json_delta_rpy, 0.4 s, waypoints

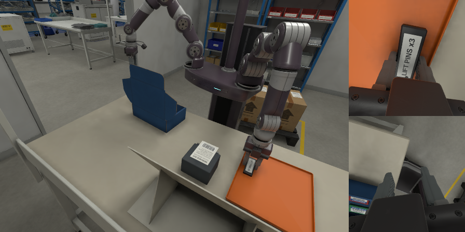R 316 -494 201, 0 0 -100, -77 -64 0, 48. L 331 405 17, 0 1 -100, 26 -97 -1, 36. Base. Camera 935 525 592, -59 -58 -56, -72 69 4

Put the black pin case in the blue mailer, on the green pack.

{"right": {"position": {"x": 0.2, "y": 0.0, "z": 0.0}, "rotation": {"roll": -0.1, "pitch": 0.0, "yaw": 0.0}}, "left": {"position": {"x": -0.2, "y": -0.6, "z": 4.4}, "grip": 0.31}}
